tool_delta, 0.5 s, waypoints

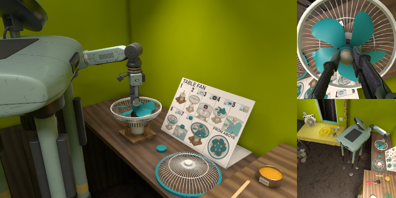R -70 472 1117, 0 100 -1, -26 1 97, 29. Base. Camera 664, -1 38 92, 100 2 0

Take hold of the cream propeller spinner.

R500501499499500530472
